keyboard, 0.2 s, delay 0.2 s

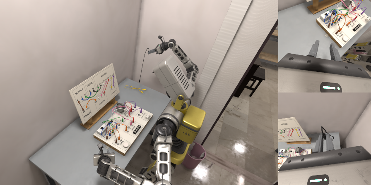R 173 666 1374, -76 59 28, 35 0 94, 11. L -95 942 550, -13 66 74, 98 0 17, 36. Base. Camera 1960, 8 63 77, 99 -12 0

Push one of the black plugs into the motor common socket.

R> a2 f25 s36 e1 l1 x11
